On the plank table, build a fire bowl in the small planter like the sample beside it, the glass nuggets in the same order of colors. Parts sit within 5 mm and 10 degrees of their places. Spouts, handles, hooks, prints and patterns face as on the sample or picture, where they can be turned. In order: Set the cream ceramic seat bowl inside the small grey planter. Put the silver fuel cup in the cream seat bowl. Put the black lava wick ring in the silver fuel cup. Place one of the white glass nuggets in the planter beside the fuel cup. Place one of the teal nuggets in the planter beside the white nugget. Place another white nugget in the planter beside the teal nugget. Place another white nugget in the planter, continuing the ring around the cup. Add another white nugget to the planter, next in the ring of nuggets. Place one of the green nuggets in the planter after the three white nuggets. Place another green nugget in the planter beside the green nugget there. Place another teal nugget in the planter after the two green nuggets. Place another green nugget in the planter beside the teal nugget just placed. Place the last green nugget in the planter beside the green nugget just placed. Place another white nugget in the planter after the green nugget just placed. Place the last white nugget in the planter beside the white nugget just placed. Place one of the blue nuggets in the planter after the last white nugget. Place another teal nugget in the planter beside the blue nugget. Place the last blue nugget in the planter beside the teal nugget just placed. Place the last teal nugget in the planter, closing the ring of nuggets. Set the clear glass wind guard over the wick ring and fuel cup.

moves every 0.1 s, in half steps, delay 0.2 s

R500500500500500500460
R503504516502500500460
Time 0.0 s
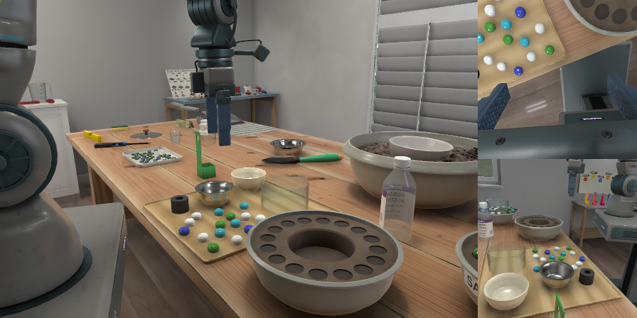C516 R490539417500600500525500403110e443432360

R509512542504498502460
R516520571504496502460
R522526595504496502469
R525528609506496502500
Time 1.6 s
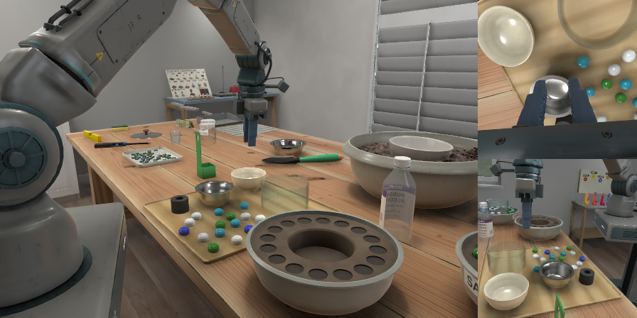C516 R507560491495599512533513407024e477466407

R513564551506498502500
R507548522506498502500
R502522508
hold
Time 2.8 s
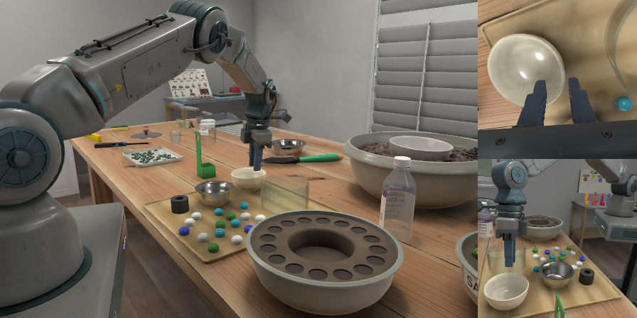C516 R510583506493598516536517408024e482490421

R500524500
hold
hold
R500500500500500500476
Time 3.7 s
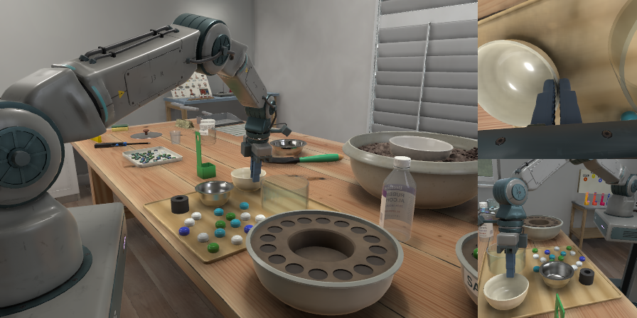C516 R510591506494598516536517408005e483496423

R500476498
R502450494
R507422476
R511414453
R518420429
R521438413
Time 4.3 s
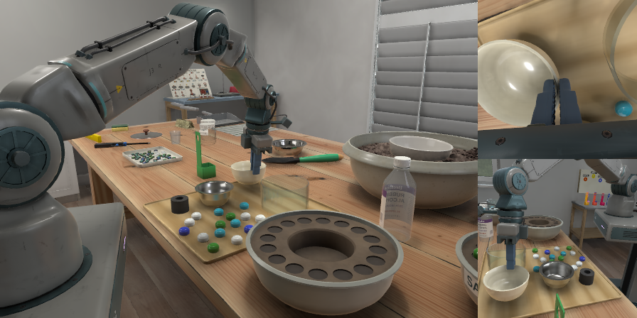C516 R510581503494599516536517408005e483485418

R524456400
R526468396
R526476394500498500500e513442425
R526484394e513450425
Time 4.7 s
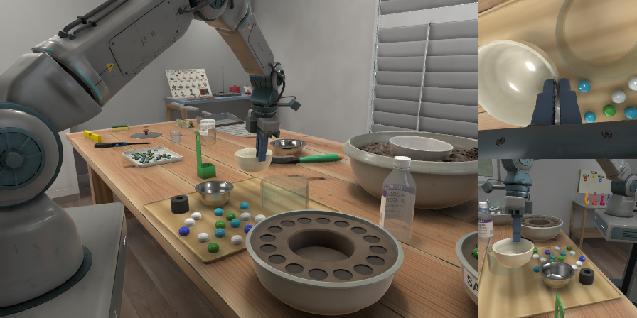C516 R514570487494598516536517408005e484472407

R525488392
R525492392
R525494392
R527494392
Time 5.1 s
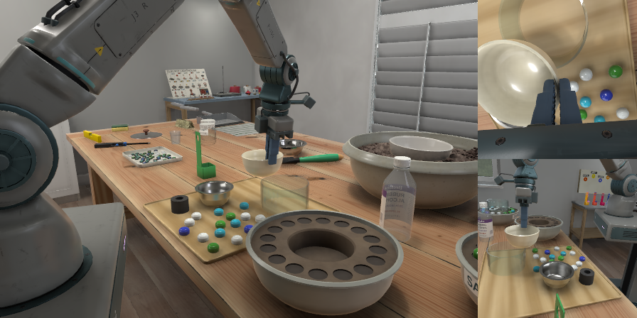C516 R519566465494598516537517409005e486461392

R525494392
R525494392
R525496392
R527496392500498500500
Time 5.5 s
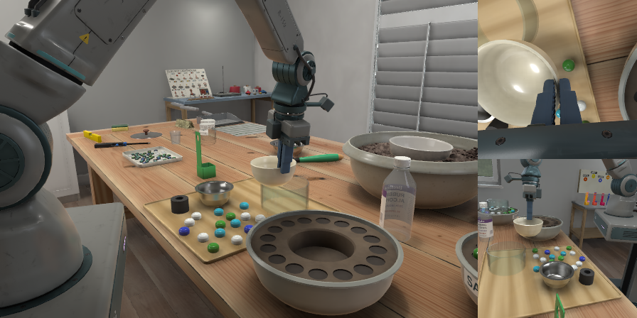C516 R525565440494598516537518409005e486452375

R527496392
R525494392
R525494392
R526494394
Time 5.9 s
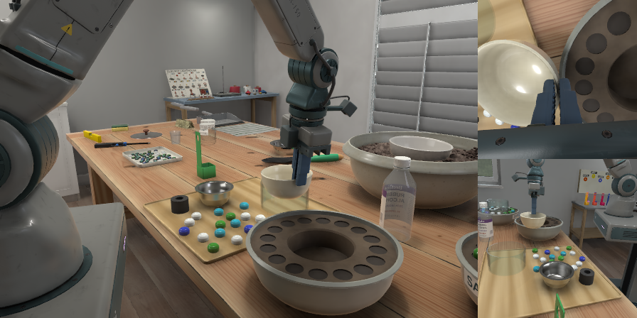C516 R531565418494598516538518409005e485448362

R526496394
R526498394
R526512398
R522532408
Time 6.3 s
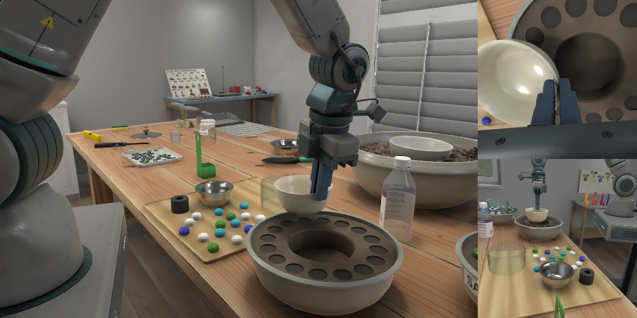C516 R536564396494598516538518409005e483446352

R513550443
R505552478
R500534498498498500500
R500512502
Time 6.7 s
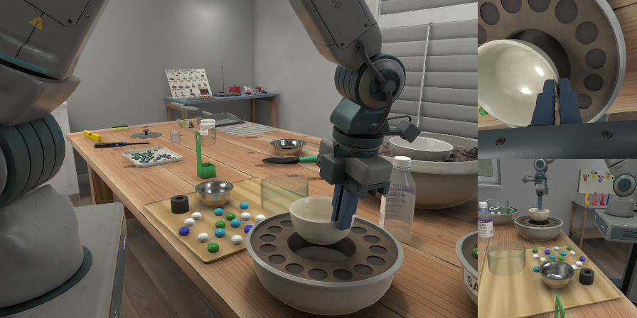C516 R540569380493598517537518409005e487449346

hold
hold
R500520500
R498538502502500500500
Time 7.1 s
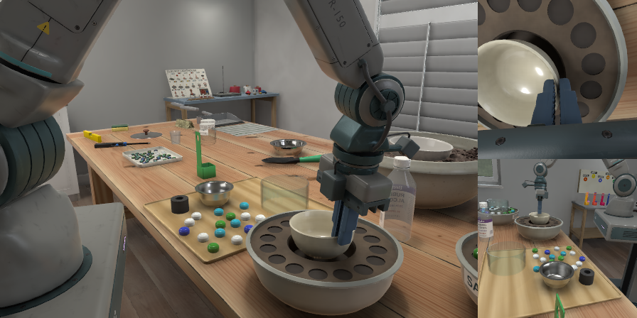C516 R540574380493599515538517409005e490451347

R498540502
R500524500
R500510500
hold
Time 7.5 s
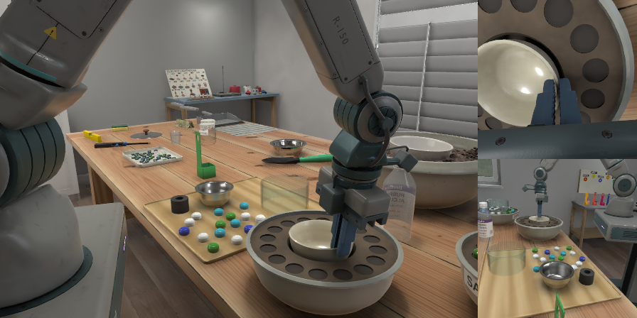C516 R540580380493599516538517409005e493454347

hold
R500500500500502500510
R500500500500500500509
hold
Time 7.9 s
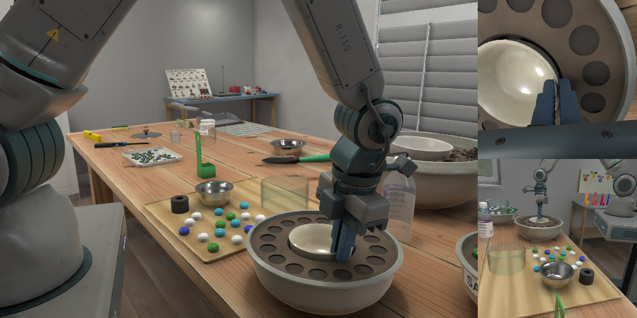C516 R540581380493598516538518409005e494455347

hold
hold
hold
R496476506
R489456517498500498500
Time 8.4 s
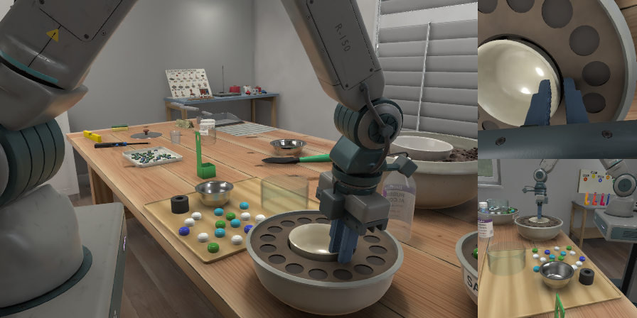C516 R540581380493598516538518409014e494455347

R473456548496500498500
R457474579e471478542
R448490597496498498500e477488552
R444500600496498498500
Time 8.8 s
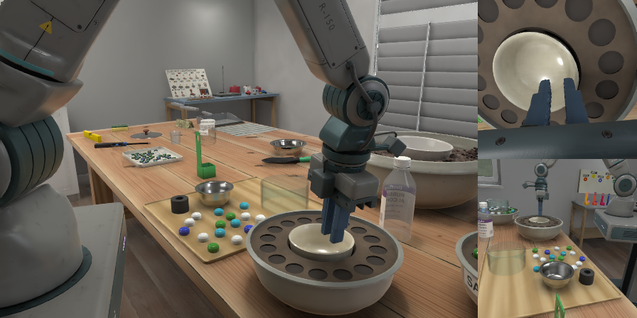C516 R536574387494599514538516409014e489450350

R442504600496498498500
R444504600
R444504600496500498500
R444504600496500498500
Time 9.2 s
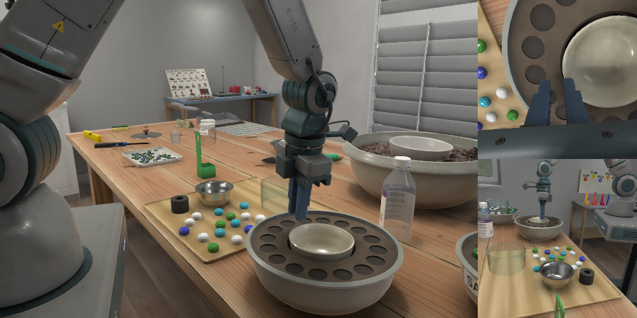C516 R525574408495599512540512409014e485449362

R444506602496498498500
R446504598
R444504598498498498500
R444504600496500498500
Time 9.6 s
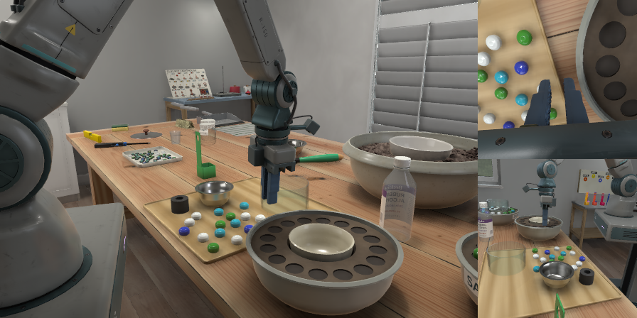C516 R513575428496600508540509409014e481450376

R444504600496500498500
R444506600496498498500
R446504598
R444504600498498498500
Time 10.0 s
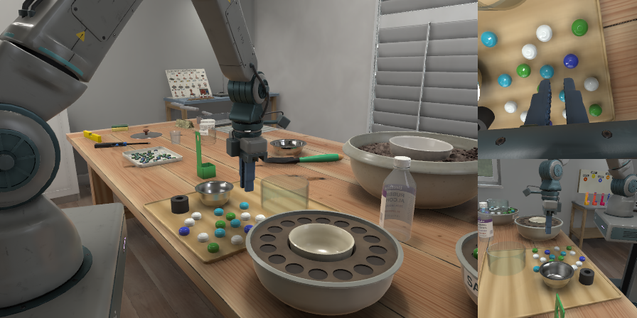C516 R500576451498600505541506409014e475454394

R444504600498500498500
R444506600496500498500
R446510598496498498500
R450518593496498498500
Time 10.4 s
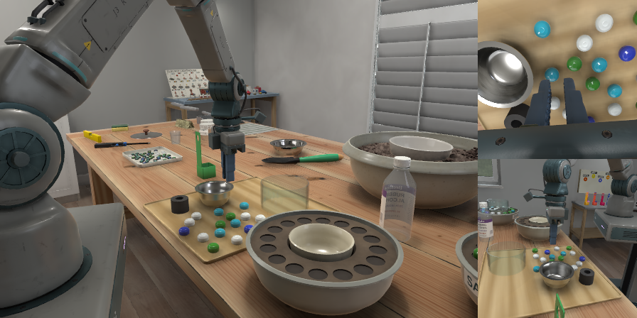C516 R489577472499600503542503409014e469461407

R460532571
R477544542498500498500
R491532517
hold
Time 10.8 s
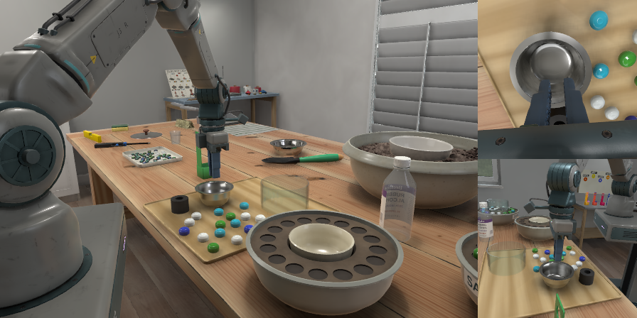C516 R480583487500600500542500409014e464471419

hold
hold
R500500500
hold
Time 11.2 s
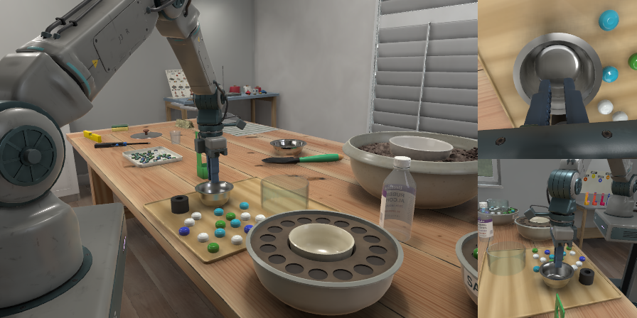C516 R480585488500600500543500409014e464472420

R500510500500500500540
R502528498
R502538498
R500534500
R500524500
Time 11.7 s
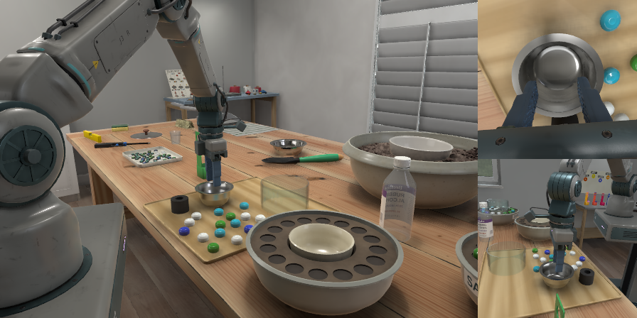C516 R480589488500600500542500409054e465475422

hold
hold
hold
hold
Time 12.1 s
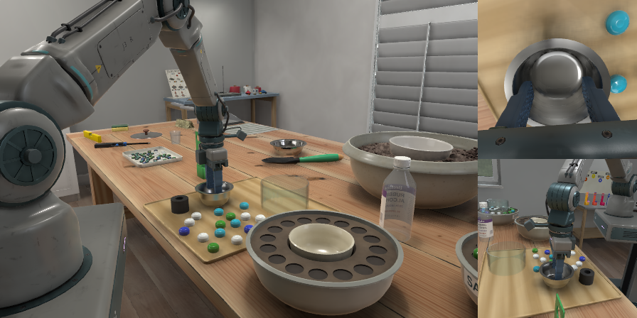C516 R480593488500600500542500409054e465476423

R498500500500500500513
hold
hold
hold
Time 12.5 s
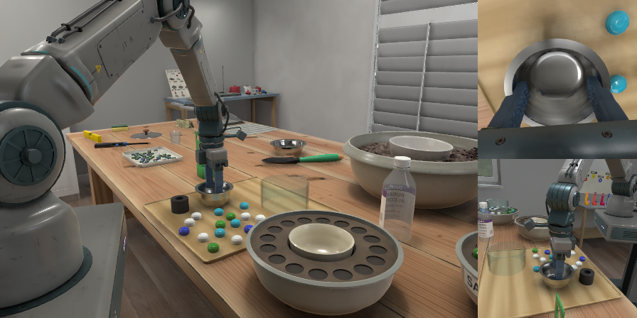C516 R480593488500600500543500409065e465476423

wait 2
R502474496
R505450490
R520430469
R533430444
R545440423
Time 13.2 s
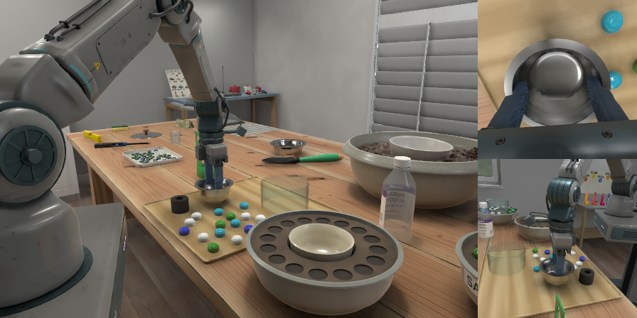C516 R481586486500600500543500410065e465470418

R551454411500502500500
R554470404e526452432
R556476404
R556480402
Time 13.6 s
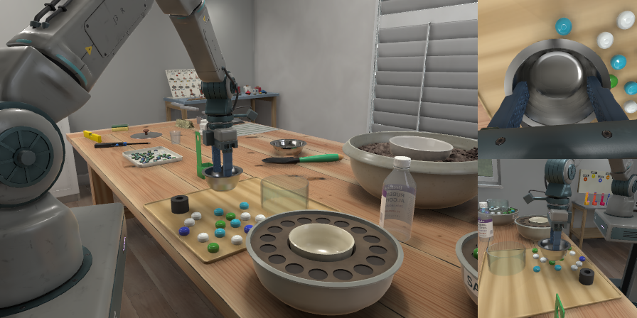C516 R490575470500600500542500409065e468458405

R556482404
R556482402500502500500
R556482402
R554482402
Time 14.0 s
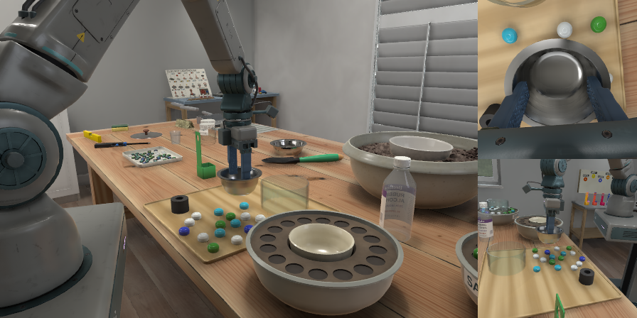C516 R502571450500600500542500409065e472451391

R554482402498502500500
R556482402
R556484402
R556484402
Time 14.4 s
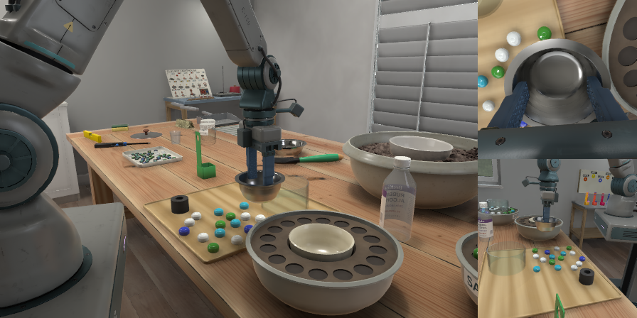C516 R512568432500600500541500409065e474447382

R556484402
R556486402500502500500
R554494404
R549518413
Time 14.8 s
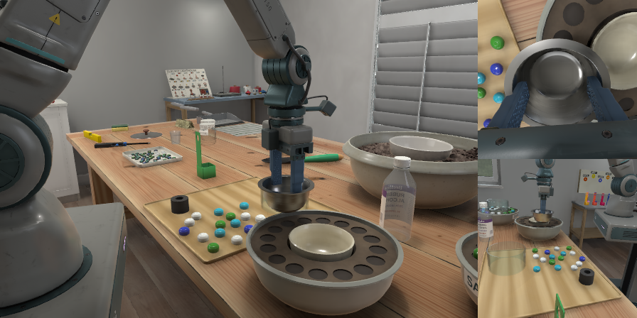C516 R523565412500600500540500408065e475445371

R542542427
R525560456
R511558483
R500538500
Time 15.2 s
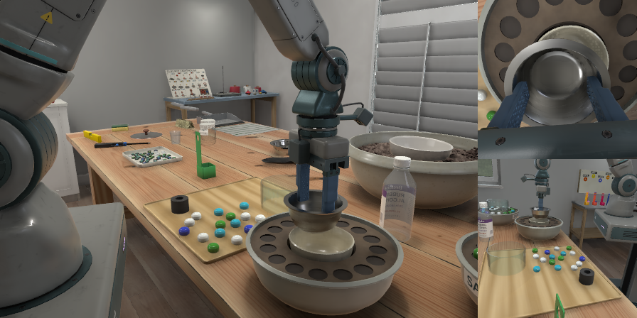C516 R533568394500600500539500408065e480446364

hold
hold
hold
hold
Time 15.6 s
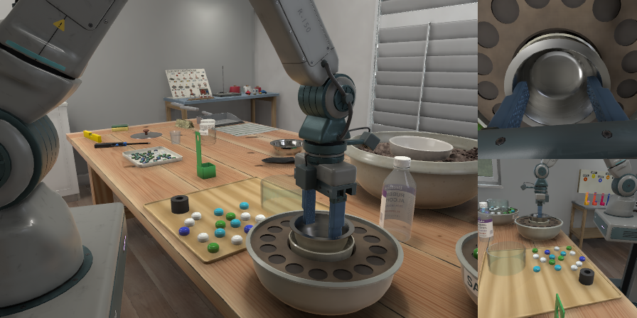C516 R534576392500600500539500408065e486449365

hold
R500516500
R500532498
R500532498
R500520500
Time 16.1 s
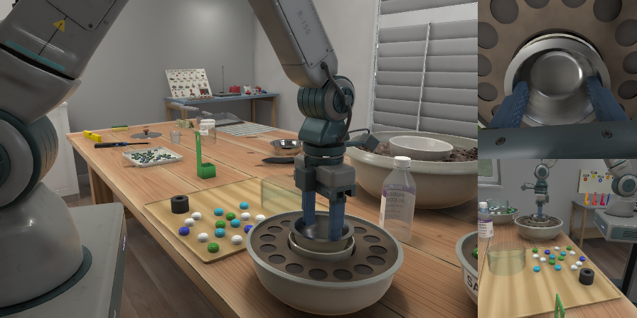C516 R535578392500600500539500408065e486450365

hold
hold
R498504500500502500490
hold
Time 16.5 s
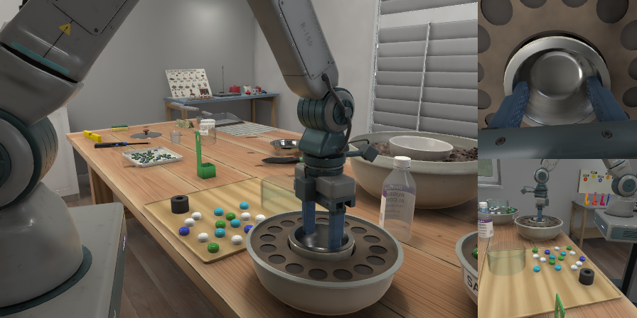C516 R535582392500600500539500408065e489452367

hold
hold
hold
hold
R498474504
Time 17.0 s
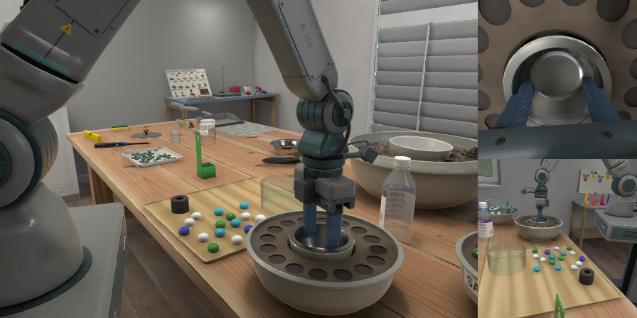C516 R534582392500600500538500408055e489452367

R491450511
R466450536
R440470564
R423490583
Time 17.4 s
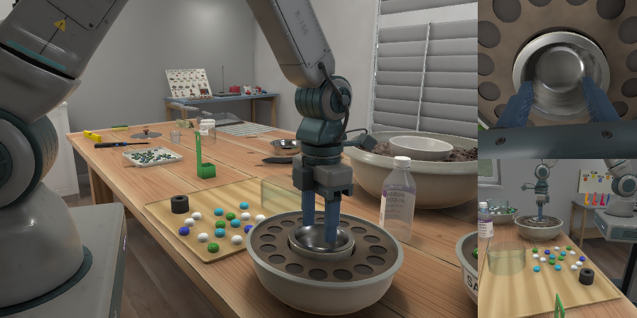C516 R532575395501600500538500408055e483448367

R419502587
R419508587
R421510587500498502500
R419510587
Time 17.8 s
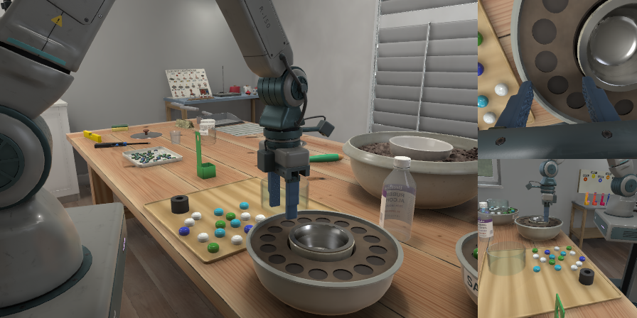C516 R516574413501600500538500408055e476446376

R419510585
R419508587
R421508587
R421508587
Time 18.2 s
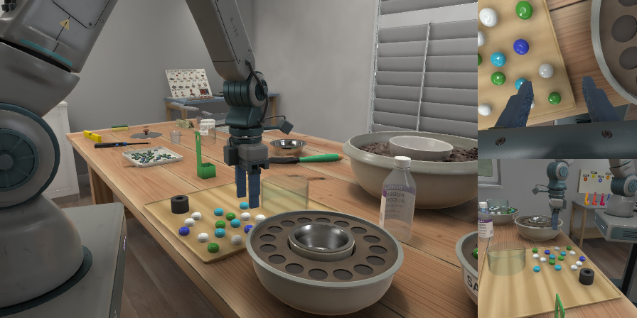C516 R499576431500600500539500408055e470447387

R421510587
R419510585
R419508585
R419508587
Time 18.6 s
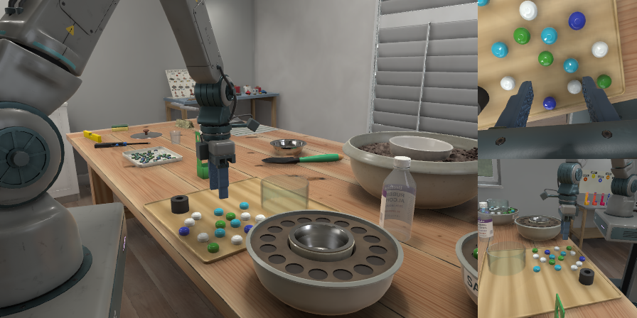C516 R483578449500600500539500408055e463451398

R419510587e469528550
R421514585e471532552
R425520581
R444536562
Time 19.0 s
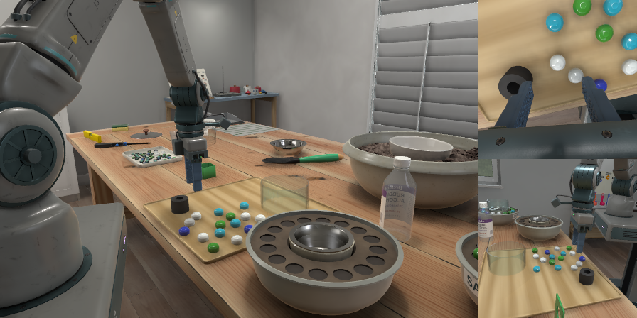C516 R466580467500600499539500408055e456456409

R464546538
R487534515
R496512504
R500500500
